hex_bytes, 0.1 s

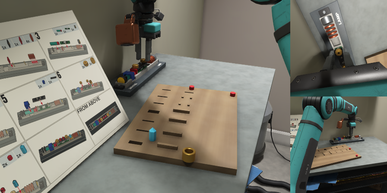R -5 289 1008, 0 100 0, 87 0 -49, 26. Camera 358, 0 40 92, 100 -1 0

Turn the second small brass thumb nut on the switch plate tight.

7FC8038028018005CDC36
